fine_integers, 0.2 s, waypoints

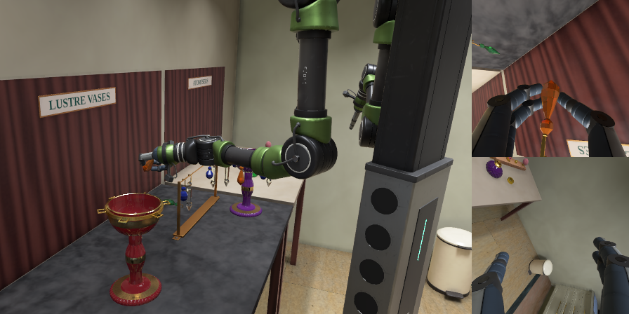R 346 -598 1173, 46 -74 -50, 0 -56 83, 126, tips 0 -75 146, 12 74 147, -12 74 147. L 576 314 1028, 88 6 -46, 11 94 33, 17, tips 0 18 144, 12 -20 146, -12 -13 145. Base. Camera -440 933 1395, 68 -68 -27, -69 -72 6
34612,-59784,117315,21158,2696,5192,12610,0,-7485,14559,1151,7367,14672,-1152,7367,14673,57644,31434,102793,3292,20396,2812,1685,0,1778,14429,1151,-1959,14641,-1152,-1274,14491,0,0,0

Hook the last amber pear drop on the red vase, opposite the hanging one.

34607,-59776,117318,21163,2686,5197,12610,0,-7483,14560,1152,7360,14675,-1151,7360,14675,58408,38374,102513,4487,20131,3207,220,0,733,14045,1151,-655,14230,-1151,-852,14316,-1,0,1
